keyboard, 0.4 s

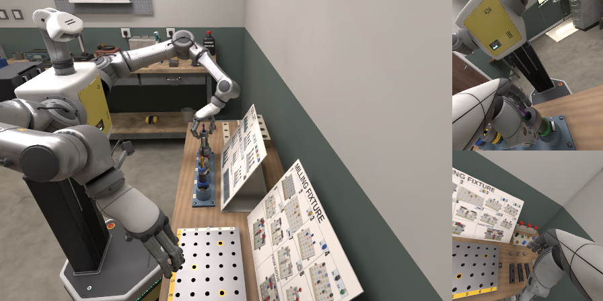R -142 441 323, 0 100 0, 86 0 -51, 104, tips 9 -10 133, 25 112 135, 7 113 135, -11 113 131. L -100 578 1032, 0 100 2, 93 -1 37, 48, tips 13 -19 134, 25 -83 136, 7 -83 136, -12 -83 131. Base. Camera 735, 0 55 84, 100 0 0

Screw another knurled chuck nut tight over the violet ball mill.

L> q48 l1
